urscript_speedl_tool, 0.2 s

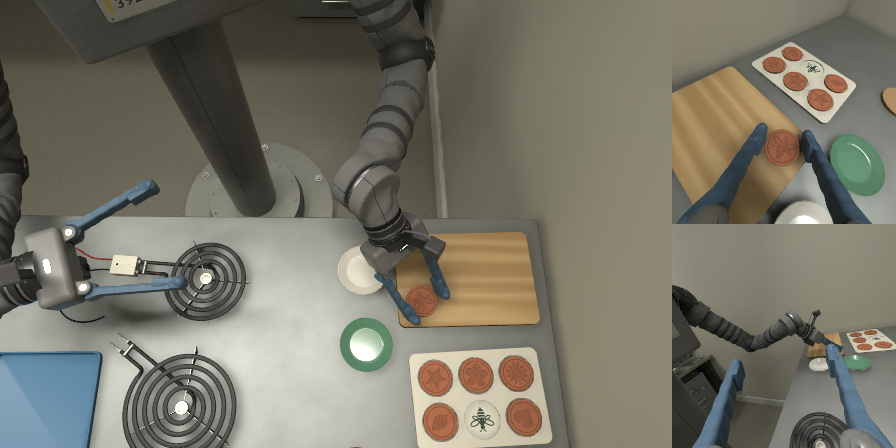R -236 598 194, 93 7 36, 35 13 -93, 124. L 150 792 136, 44 72 -54, -78 0 -63, 52. Camera 826, 0 94 33, 100 0 0

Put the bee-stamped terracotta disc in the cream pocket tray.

speedl(in_tool([0.000, 0.000, 0.000, 0.00, 0.00, 0.00]), a=5) # right
rq_move(0) # right
speedl(in_tool([0.056, 0.002, -0.043, 0.00, 0.00, 0.00]), a=5) # left
rq_move(155) # left
